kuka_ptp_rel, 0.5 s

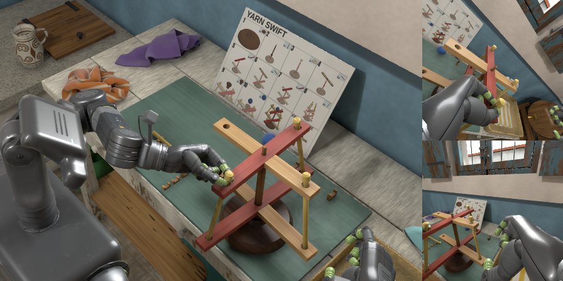R joints 66 108 -49 107 153 -51 -13, 384 -387 325, 13 70 -71, 94 14 31, 33, tips 15 13 110, 15 80 110, 7 43 74, -10 40 66, -21 39 60. L joints 76 25 -66 138 27 -74 154, 378 -105 293, 10 -98 -19, -96 -15 25, 0, tips 15 -37 124, 16 -58 126, 7 -45 63, -10 -43 56, -22 -42 51. Torso joints 238. Base. Camera -108 -576 1119, 48 50 -72, 73 -69 0

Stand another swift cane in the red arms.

R: PTP_REL {A1 0.02, A2 0.04, A3 0.24, A4 0.01, A5 -0.04, A6 -0.09, A7 0.20}
R: GRIP(33.5)
L: PTP_REL {A1 -3.05, A2 -3.27, A3 1.83, A4 -0.49, A5 -2.52, A6 -3.04, A7 -1.67}
SET_torso({t1 -1.0})
